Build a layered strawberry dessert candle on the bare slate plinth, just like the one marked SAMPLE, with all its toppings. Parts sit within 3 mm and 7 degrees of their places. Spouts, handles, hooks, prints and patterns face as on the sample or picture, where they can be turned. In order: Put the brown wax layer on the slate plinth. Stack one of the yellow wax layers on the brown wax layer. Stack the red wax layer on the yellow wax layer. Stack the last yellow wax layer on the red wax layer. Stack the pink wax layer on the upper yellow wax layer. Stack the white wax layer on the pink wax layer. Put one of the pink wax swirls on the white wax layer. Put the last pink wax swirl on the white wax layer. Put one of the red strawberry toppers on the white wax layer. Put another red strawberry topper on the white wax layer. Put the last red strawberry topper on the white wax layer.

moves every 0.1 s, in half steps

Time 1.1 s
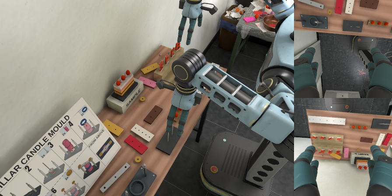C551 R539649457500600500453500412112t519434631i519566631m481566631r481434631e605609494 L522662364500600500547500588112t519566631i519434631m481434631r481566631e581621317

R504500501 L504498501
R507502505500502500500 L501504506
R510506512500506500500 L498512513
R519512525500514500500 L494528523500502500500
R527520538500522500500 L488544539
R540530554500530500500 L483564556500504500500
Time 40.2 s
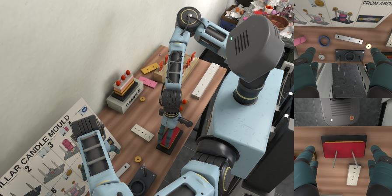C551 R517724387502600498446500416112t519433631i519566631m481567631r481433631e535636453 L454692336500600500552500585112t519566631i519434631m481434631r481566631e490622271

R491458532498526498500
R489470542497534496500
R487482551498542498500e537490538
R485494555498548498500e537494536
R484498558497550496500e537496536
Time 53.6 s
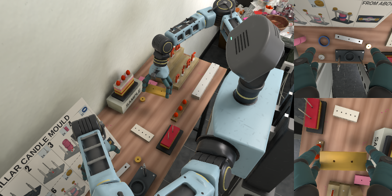C551 R504707428489595470406499533095t519444631i519556631m481558631r481441631e576645483 L454692337500600500552500585112t519566631i519434631m481434631r481566631e491622271

R519500444498450500500r500528502e464492490
R519500444498450500500m500472502e461490488
R519500444500450500500e457496487
R519498444500450498500m500471502r500529502e455496485
R519500446500452500500
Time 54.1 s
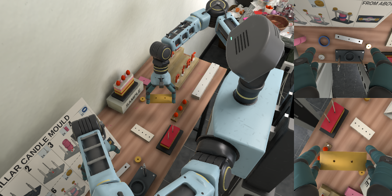C551 R508708416501595468400500497095t519444631i519556631m481558631r481442631e568644480 L454692337500600500552500585112t519566631i519434631m481434631r481566631e491622271

R519498446500452500500r500530502
R521500444500452500500m500470502
R521500444500450500500m500470501r500531501
R519500444498450500500m500469501
R519498444498450500500r500532501
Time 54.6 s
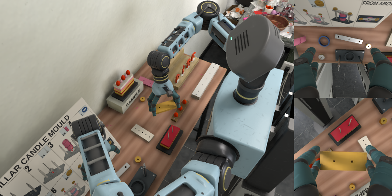C551 R512708406511595470406500465095t519444631i519556631m481558631r481442631e558644476 L454692337500600500552500585112t519566631i519434631m481434631r481566631e491622271

R519498444500450500500m500468501
R519498444500450500500r500532501
R519500446500452500500e446498461
R519500446500452500500m500467501r500533501e448498458
R519502448498452500500e452496458
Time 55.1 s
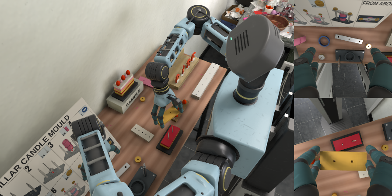C551 R516708393522595477427500431095t519444631i519556631m481558631r481442631e547644468 L454692337500600500552500585112t519566631i519434631m481434631r481566631e491622271

R520504450498454500500m500466501r500534501e454504457
R517508458498462500500
R513510467500470500500
R509512480500480500500m500465501r500535501
R506512489500488500500
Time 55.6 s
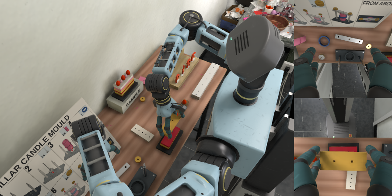C551 R518709385528595483448500414095t519444631i519556631m481558631r481442631e539645461 L454692336500600500552500585112t519566631i519434631m481434631r481566631e491622271

Rm500464500r500536500
R504504499
Rm500463500
Rr500537500
hold
Rm500462500
Rr500538500
hold
R502500502m500461500
R503500504r500539500
hold
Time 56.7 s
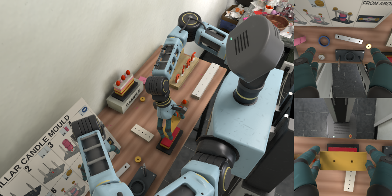C551 R519711384528595484450500413095t519444631i519556631m481558631r481442631e538646460 L454692336500600500552500585112t519566631i519434631m481434631r481566631e491622271

hold
Rm500460499r500540499
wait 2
R504500499498500498500m500459499
R504500499497500496500r500541499
R504502501497500494500
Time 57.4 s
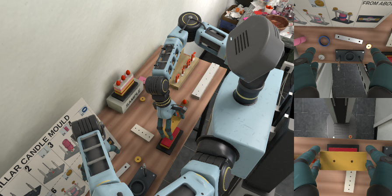C551 R519711384529594483450500413095t519444631i519556631m481558631r481442631e538646460 L454692336500600500552500585112t519566631i519434631m481434631r481566631e491622271

R504502501497500492500
Rm500458499
Rr500542499
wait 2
R502502502500500502500m500457499
R502504502501500504500r500543499
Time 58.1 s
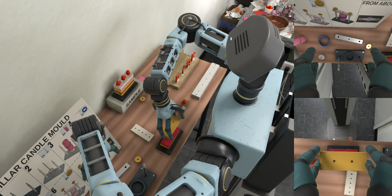C551 R519711384532593482450500413095t519444631i519556631m481558631r481442631e538648461 L454692336500600500552500585112t519566631i519434631m481434631r481566631e491622271

R504510501503500506500
R504516499
R504528499m500456499
R502538500500500502500
R504552501r500544499
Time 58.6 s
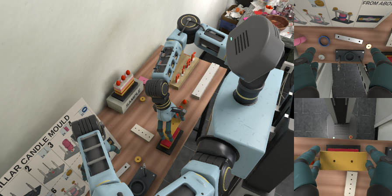C551 R519716384530594483450500413095t519444631i519556631m481558631r481442631e538649460 L454692336500600500552500585112t519566631i519434631m481434631r481566631e491622271

R502562502e493526495
R504560501e493524493
R502552502m500455499
R502534502r500545499
R502520500
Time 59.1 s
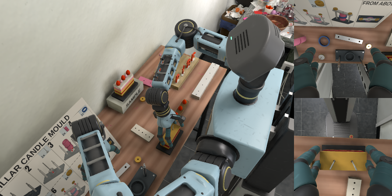C551 R519727385530594483450500413095t519444631i519556631m481558631r481442631e536654459 L454692336500600500552500585112t519566631i519434631m481434631r481566631e490622271

R502508500
hold
Rm500454499
Rm500454498r500546498
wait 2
Rt500490500i500510500m500464506r500536506
Rm500467507r500533507
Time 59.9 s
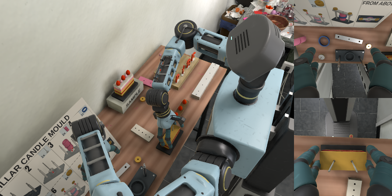C551 R519728384529594483450500413105t519439632i519560632m481558632r481441632e536654459 L454692336500600500552500585112t519566631i519434631m481434631r481566631e490622271

R504500501m500469507r500531507
Rm500471506r500530506
Rm500472505r500529505
Rm500473505r500528505
Rm500475504r500526504
Rm500476504r500525504
Rm500477503r500523504
Rm500479503r500522504
Rm500480503r500520503
Rm500482503r500519503
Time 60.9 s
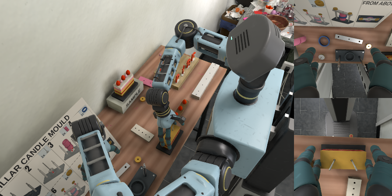C551 R519727385529594483450500413112t519434631i519566631m481559634r481441634e536654459 L454692336500600500552500585112t519566631i519434631m481434631r481566631e490622271

Rm500483503r500518503
Rm500484502r500516502
Rm500486502r500515502
Rm500487502r500513502
Rm500488502r500512502
Rm500490502r500510502
Rm500491502r500509502
Rm500492502r500508502
Rm500493502r500507502
Rm500495502r500505502
Rm500496502r500504502
Rm500497502r500503502
Rm500497501r500502501
Rm500498501r500502501
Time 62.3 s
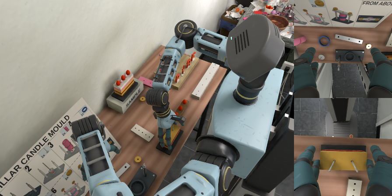C551 R519728385529594483450500413112t519434631i519566631m481562633r481439633e536654459 L454692336500600500552500585112t519566631i519434631m481434631r481566631e490622271

Rm500499500r500501500
Rr500500499
Rm500500499r500499500
Rm500501500r500498499
Rm500502500
Rm500503499r500497499
Rm500503499r500497499
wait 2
R502496500
R502494500
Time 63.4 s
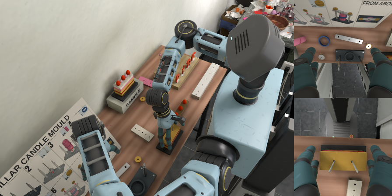C551 R519728384530594483450500413112t519434631i519566631m481566632r481434631e536655459 L454692336500600500552500585112t519566631i519434631m481434631r481566631e490622271

R502488500
R502482502500502500500
R503466504500506502500
R501450506500510502500
R499436518503518504500
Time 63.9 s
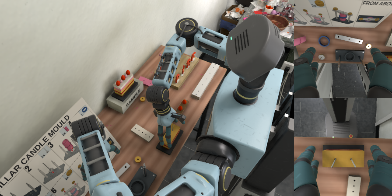C551 R519723385528594482448500415112t519434631i519566631m481566631r481434631e538652460 L454692336500600500552500585112t519566631i519434631m481434631r481566631e490622271

R496432535503526506500
R490440561505534505500e555456549
R488452583505538505500
R485468602507540505500
R485482610507542507500
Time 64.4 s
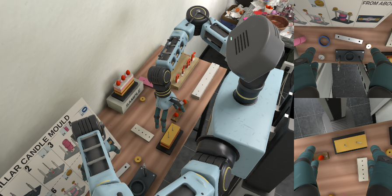C551 R517711397520596479429500429112t519434631i519566631m481566631r481434631e549645470 L454692337500600500552500585112t519566631i519434631m481434631r481566631e491622271

R487496614509544507500
R489502612509546507500
R492506607509546505500
R491508603511546504500
R489510601511546504500e561502522
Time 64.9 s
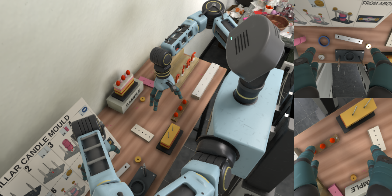C551 R514711418510597480412499453112t519434631i519566631m481566631r481434631e566645480 L454692337500600500552500585112t519566631i519434631m481434631r481566631e491622271

R483510598513546504500e549498516
R476512596511548502500e536500510
R469514593513548502500e526502508
R465516591513546502500e513504504
R463518592513546502500e500504500
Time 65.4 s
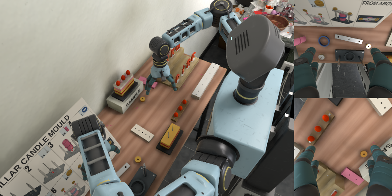C551 R508714441502599486401500489112t519434631i519566631m481566631r481434631e574646482 L454692337500600500552500585112t519566631i519434631m481434631r481566631e491622271

R461518590512546500500
R460518588512546500500
R460518588512546500500
R460518588512546500500
R462524584512546498500
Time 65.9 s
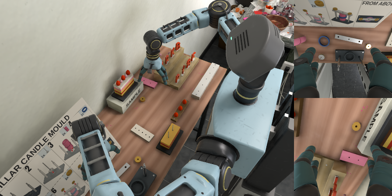C551 R499718460499600493403500522112t519434631i519566631m481566631r481434631e573647482 L454692337500600500552500585112t519566631i519434631m481434631r481566631e491622271

R463530578510542498500
R469542564510536498500
R476554549508530499500e466514490
R487558531506522499500
R493558516504514499500
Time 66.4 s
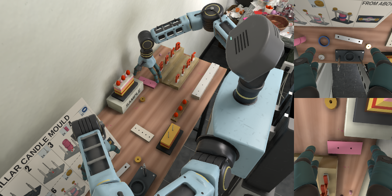C551 R493727473500600499412501547112t519434631i519566631m481566631r481434631e566650480 L454692337500600500552500585112t519566631i519434631m481434631r481566631e491622271

R497544507
R500530500
hold
hold
hold
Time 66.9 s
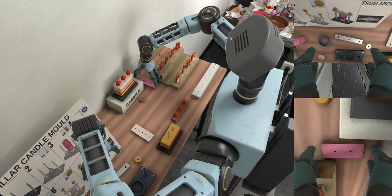C551 R492734474500600500413500549112t519434631i519566631m481566631r481434631e564652480 L454692337500600500552500585112t519566631i519434631m481434631r481566631e491622271

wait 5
R502506498
R502514498
R502526498
R502532500
R502530500
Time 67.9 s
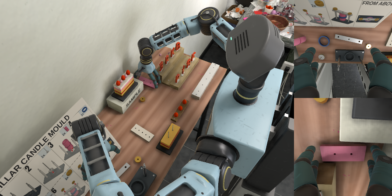C551 R492737474500600500413500549112t519434631i519566631m481566631r481434631e564654480 L454692337500600500552500585112t519566631i519434631m481434631r481566631e491622271

R502522500
R502512498
hold
hold
R502500500
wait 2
Rt500505500i500495500m500495500r500505500
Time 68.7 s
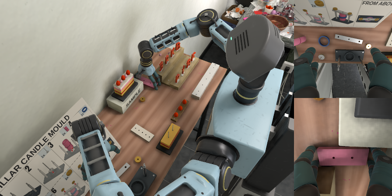C551 R492740474500600500413500549112t519434631i519566631m481566631r481434631e563655479 L454692337500600500552500585112t519566631i519434631m481434631r481566631e491622271

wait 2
Rt500504500i500496500m500496500r500504500
Rt500504500i500495500m500496500r500504500
Rt500504500m500495500r500505500
Rt500501500i500497501m500497501r500503501
Rt500506502i500490503m500490503r500510503
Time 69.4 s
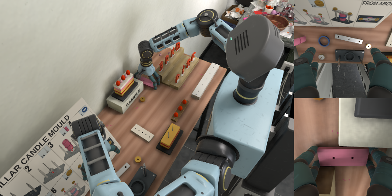C551 R492740474500600500413500549104t519440631i519560631m481560631r481440631e563655479 L454692337500600500552500585112t519566631i519434631m481434631r481566631e491622271

Rt500511503i500482504m500483504r500517504
Rt500512502i500480503m500481503r500519503
Rt500512502i500481503
Rm500482503
R502498500
R502496500
R502488500
R502474500
R502452500
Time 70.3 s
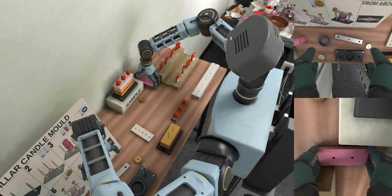C551 R492739474500600500413500549101t519442631i519559631m481559632r481441632e563655479 L454692337500600500552500585112t519566631i519434631m481434631r481566631e491622271

R503428495
R508414488500496500500e515462504
R514410473500488500500e517458503
R523418455500478500500
R531434434500470500500
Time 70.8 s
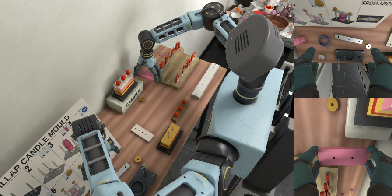C551 R494723470500600500410500544101t519442631i519559631m481559632r481441632e568647481 L454692337500600500552500585112t519566631i519434631m481434631r481566631e491622271

R541450418500462500500
R544464405500456498500
R547472398500452498500
R549476394500450498500
R549478394500450500500e497484496
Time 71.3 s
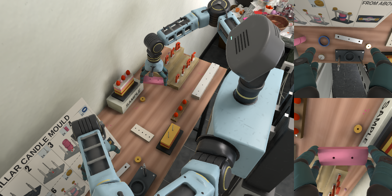C551 R502714451499600501401499515101t519442631i519559631m481559632r481441632e572644481 L454692337500600500552500585112t519566631i519434631m481434631r481566631e491622271

R551478394498450498500e491480493
R549478394498450498500
R548478392498450498500
R542478391500448498500
R538476390500448498500
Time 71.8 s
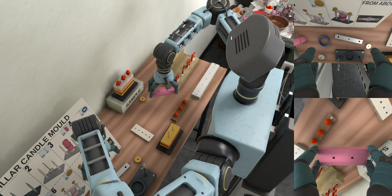C551 R512710429499600501402500479101t519442631i519559631m481559632r481441632e568640479 L454692337500600500552500585112t519566631i519434631m481434631r481566631e490622271

R530476389498450498500
R521476387498450500500e432476461
R515478386498450500500e424474450
R512478384498450500500
R511482386498450498500
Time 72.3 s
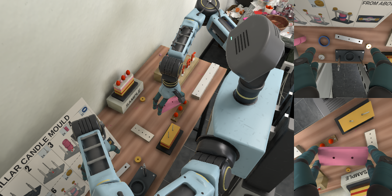C551 R516705409499600501414500449101t519442631i519559631m481559632r481441632e554635471 L454692337500600500552500585112t519566631i519434631m481434631r481566631e490622271

R510488391498450498500
R508502405498450500500
R507518422498454500500
R505532446498460500500
R504542467498470500500
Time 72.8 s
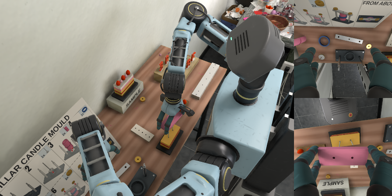C551 R517705388500600501437501422101t519442631i519559631m481559632r481441632e540635458 L454692336500600500552500585112t519566631i519434631m481434631r481566631e491622271

R504540485498478500500e483516487
R503532495
R502518500
hold
hold
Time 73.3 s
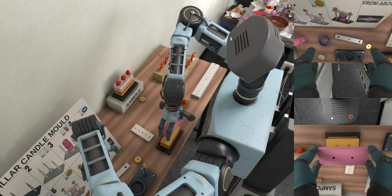C551 R517712385500600500447500415101t519442631i519559631m481559632r481441632e537638456 L454692337500600500552500585112t519566631i519434631m481434631r481566631e491622271

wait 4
R504500501
hold
hold
hold
R502500502500498500500
R502504502
R504510501
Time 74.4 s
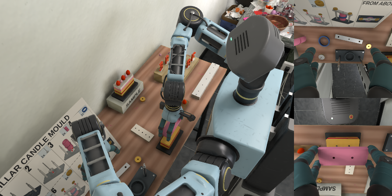C551 R517713386500600500448500415101t519442631i519559631m481559632r481441632e537638457 L454692336500600500552500585112t519566631i519434631m481434631r481566631e491623271

R504516501500498500500
R504522501
R502530502
R502542502
R502550500
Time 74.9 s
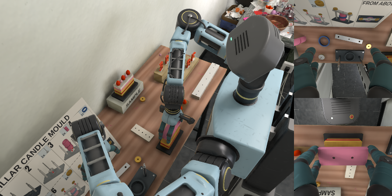C551 R517718386500600500448500414101t519442631i519559631m481559632r481441632e536640456 L454692336500600500552500585112t519566631i519434631m481434631r481566631e491623271

R504550499
R504542499
R502528502
R502516502
hold
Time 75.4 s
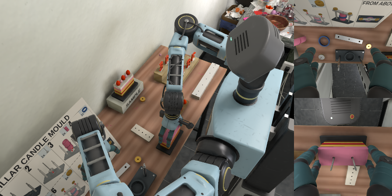C551 R517726386500600500448500414101t519442631i519559631m481559632r481441632e535645455 L454692336500600500552500585112t519566631i519434631m481434631r481566631e491623271

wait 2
Rt500509502i500486503m500487503r500513503
Rt500503501i500495501m500496501r500504501
Rt500499500i500501500m500501500r500499500
Rt500497500i500503500m500503500r500497500
Rt500495500i500505500m500504500r500495500
Rt500494500i500505500m500505500r500495500
hold
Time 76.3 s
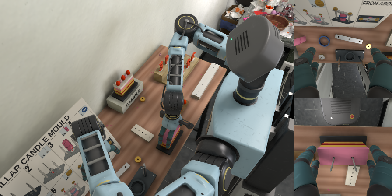C551 R517726386500600500448500414112t519436631i519564631m481564631r481436631e535645455 L454692336500600500552500585112t519566631i519434631m481434631r481566631e491623271

Rt500498500m500502500
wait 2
R502496502
R502488502
R502478502
R502474500
R502476500
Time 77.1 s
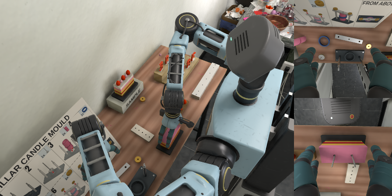C551 R517724386500600500448500414112t519434631i519566631m481566631r481434631e535644456 L454692336500600500552500585112t519566631i519434631m481434631r481566631e491622271

R502484500
hold
hold
hold
R504496501t500506500i500494500m500494500r500506500
R502490502t500512500i500488500m500488500r500512500e502488500
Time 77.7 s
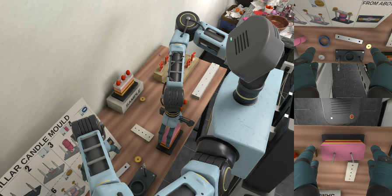C551 R517722386500600500448500414112t519435631i519565631m481565631r481435632e535643456 L454692336500600500552500585112t519566631i519434631m481434631r481566631e491623271

R502472502500502500500i500488500
R498456502500504500500t500511499i500489499m500490499r500510499
R491446506500506500500t500511499i500489499m500490499r500510499
R479446510500506500500t500511500i500489500m500489500r500511500
R462464517500508500500t500512500i500488500m500488500r500512500
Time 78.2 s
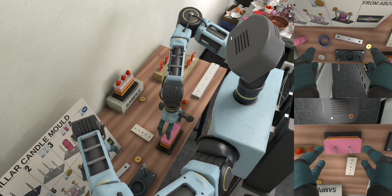C551 R516713386500600500446500416078t519454631i519548631m481548631r481452631e537638457 L454692336500600500552500585112t519566631i519434631m481434631r481566631e490622271

R443490522500508500500t500511500i500487500m500488500r500512500
R423528525500508500500t500505500i500495500m500490500r500510500
R409558528500508502500t500504500i500495500m500495500r500505500
R405578529500508502500t500503500i500495500m500496500r500504500e474544478
R407584526t500512499i500482498m500484498r500516498
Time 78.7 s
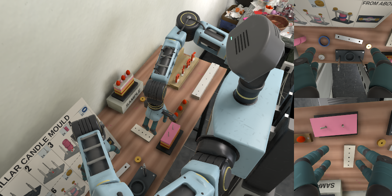C551 R500719391501600500441500419057t519464631i519537631m481537631r481463631e535643456 L454692337500600500552500585112t519566631i519434631m481434631r481566631e490622271

R419578522500504502500t500504499i500494499m500493499r500507499
R436568517t500498500i500502500m500501500r500499500
R457552511
R477536508t500496501
R490520504r500497500
